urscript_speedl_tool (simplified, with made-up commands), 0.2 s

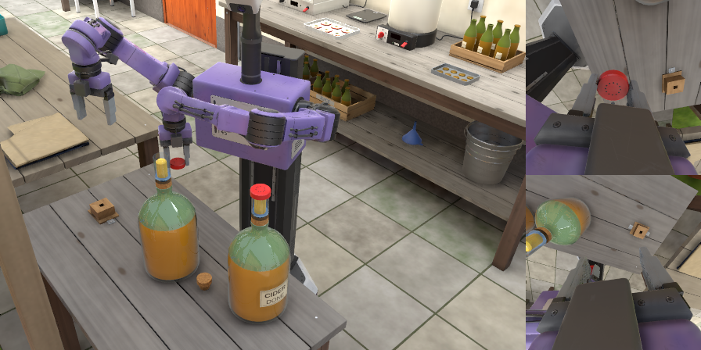R -427 656 1214, 0 100 -1, -95 1 31, 80. L -247 881 1346, -1 100 0, -97 -1 -26, 48. Base. Camera 1808, 1 57 82, 100 -2 0

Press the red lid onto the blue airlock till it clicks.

right: speedl(in_tool([-0.018, 0.117, -0.014, 0.00, 0.00, 0.00]), a=5)
right: rq_move(39)
left: speedl(in_tool([0.074, -0.020, -0.221, 0.00, 0.00, 0.00]), a=5)
left: rq_move(152)
set_base([0.000, 0.000, 0.00])
